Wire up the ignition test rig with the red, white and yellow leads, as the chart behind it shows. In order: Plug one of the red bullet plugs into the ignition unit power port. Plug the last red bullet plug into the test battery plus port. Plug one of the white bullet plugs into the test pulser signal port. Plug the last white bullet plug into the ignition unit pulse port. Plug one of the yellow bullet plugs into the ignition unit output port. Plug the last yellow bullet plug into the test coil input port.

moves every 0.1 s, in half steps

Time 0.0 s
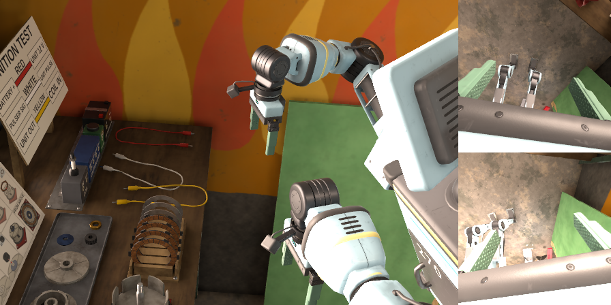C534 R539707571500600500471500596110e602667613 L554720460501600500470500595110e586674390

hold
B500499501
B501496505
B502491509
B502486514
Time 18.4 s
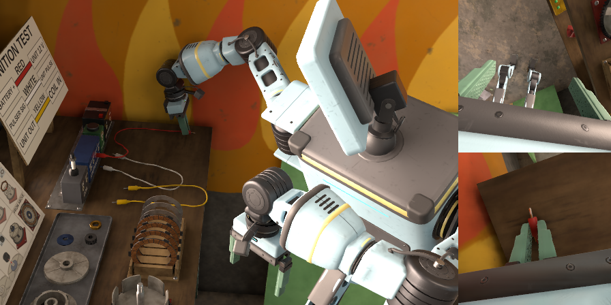C534 R486766668526597497489500401011e535677644 L533720464501600501428500569110e595674418

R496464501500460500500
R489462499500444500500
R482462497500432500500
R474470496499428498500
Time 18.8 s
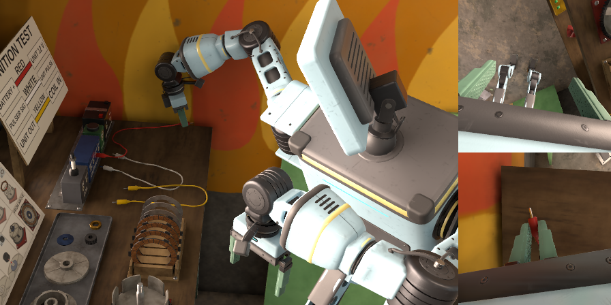C534 R484757668524597508531500405012e537672643 L533720464501600501428500569110e595674418

R467476495499428498500
R462484493500428500500e500500500
R459490489500428500500
R457496490500428500500
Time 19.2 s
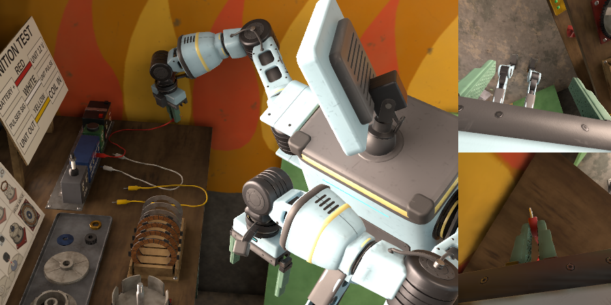C534 R476753666517596520576500436011e536671643 L533720464501600501428500569110e595674418

R457498488500426500500
R454500487498426501500
R454500487498428501500
R457500488500428500500e501514504
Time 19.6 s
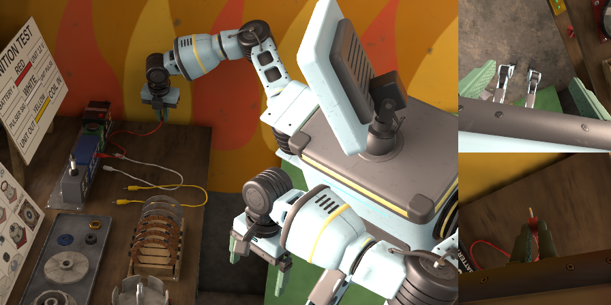C534 R466753664504596526599500486011e535672642 L533720464501600501428500569110e595674418

R458500486500428500500
R455500484500428500500
R455500484501428502500
R455502484501428502500
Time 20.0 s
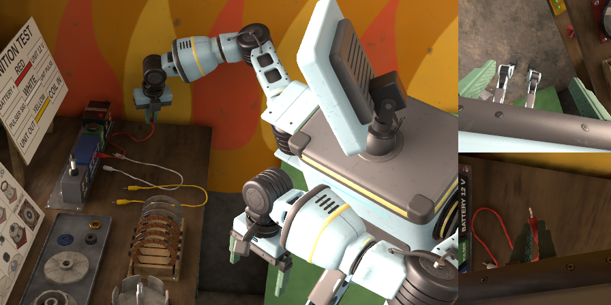C534 R456753661489596525592500540011e535675643 L533720464501600501428500569110e595674418

R455502484500426500500
R458504486500426500500
R458506486500428500500e489532503
R459508488500428500500e486536502
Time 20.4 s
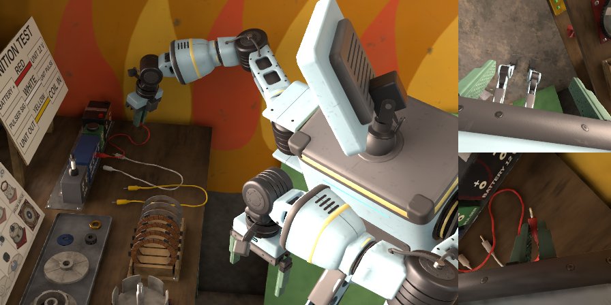C534 R447754657478596515557500582011e533680644 L533720464501600501428500569110e595674418

R459512488500428500500e477536499
R459514489500438500500
R462516491501450502500
R472514496501466502500
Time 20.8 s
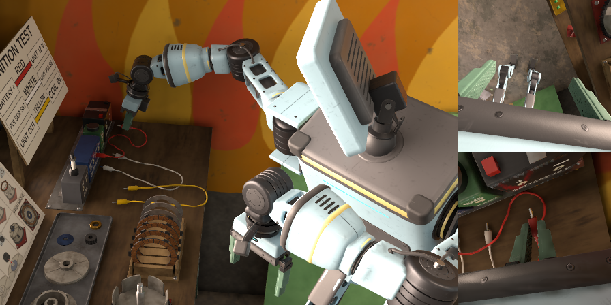C534 R438757655473596503514501599011e527687643 L533720464501600501428500569110e595674418

R481510499502480499500
R491506499502490499500
hold
R500500500
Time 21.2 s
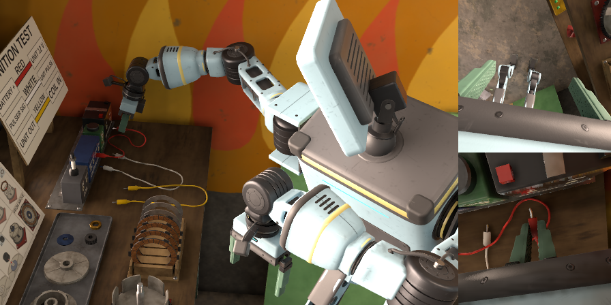C534 R436759655472596501504500600011e524689642 L533720464501600501428500569110e595674418

hold
R499500502
R490500507499500498500
R479500513
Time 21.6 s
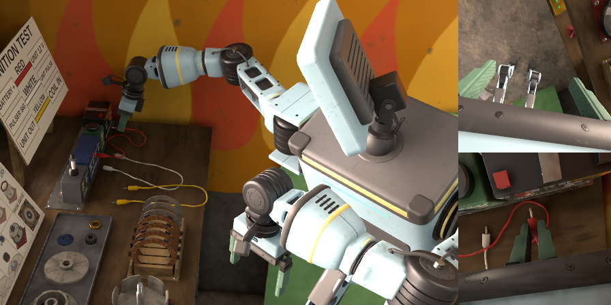C534 R434759656473596501504500600011e523689641 L533720464500600501428500569110e595674418

R480500510499500498500
R485500505
R488500502
R489500499
